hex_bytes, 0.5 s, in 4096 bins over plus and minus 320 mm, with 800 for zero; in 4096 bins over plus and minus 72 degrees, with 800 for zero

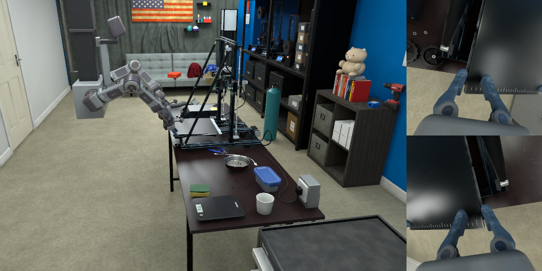R -169 736 1844, 36 84 39, 15 36 -92, 26. L -219 736 2131, 48 84 -24, 17 -36 -92, 26. Base. Camera 858, 0 38 93, 100 -1 0

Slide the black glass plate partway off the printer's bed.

7007EF75D8068007FFAD570581275A7FB7FC7FEADE800800800
